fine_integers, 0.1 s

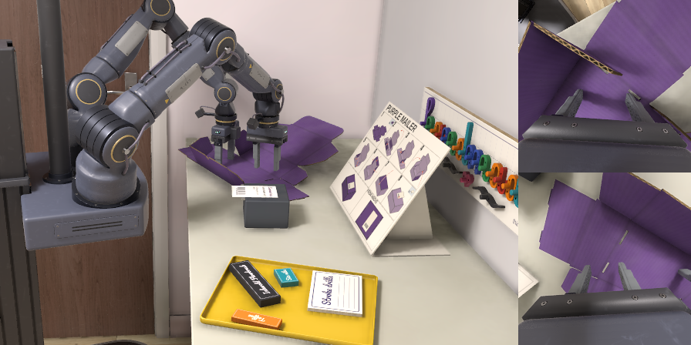R 550 23 906, 2 -4 -100, -70 72 -4, 50. L 487 211 865, 0 0 -100, 70 71 0, 79. Base. Camera -141 -1544 1518, 37 86 -35, 93 -38 4
54996,2321,90646,-11771,29075,-666,5020,48673,21076,86489,11856,29079,3,7928,0,0,0

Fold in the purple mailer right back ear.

57870,-814,91218,-9296,29932,-936,1740,48638,21065,85442,11799,29108,0,7974,-9,-8,-1
